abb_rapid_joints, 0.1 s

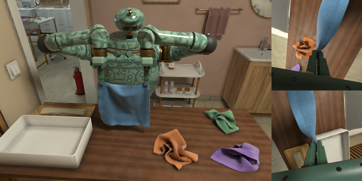R joints 124 32 -84 111 145 -120 32, 437 -103 295, 23 1 -97, 97 1 23, 4. L joints 127 32 -87 112 145 -118 31, 437 106 296, 24 0 -97, -97 -1 -24, 4. Torso joints 296. Base. Camera 1161 100 686, -86 -5 -51, -6 100 0
T_ROB_R: MoveAbsJ [124.2,31.7,-83.9,111.4,145.0,-120.2,31.7], vmax, fine, tool0;
T_ROB_R: g_MoveTo 4.1;
T_ROB_L: MoveAbsJ [127.0,32.1,-86.9,111.6,144.9,-117.6,30.7], vmax, fine, tool0;
T_ROB_L: g_MoveTo 3.9;
Set_torso [295.7];
Set_base [0.0,0.0,0.0];

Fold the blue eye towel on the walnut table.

T_ROB_R: MoveAbsJ [124.4,31.6,-84.0,111.4,145.0,-120.1,32.2], vmax, fine, tool0;
T_ROB_R: g_MoveTo 3.2;
T_ROB_L: MoveAbsJ [127.0,32.1,-86.9,111.6,144.7,-117.5,30.7], vmax, fine, tool0;
T_ROB_L: g_MoveTo 2.5;
Set_base [0.2,0.0,0.0];
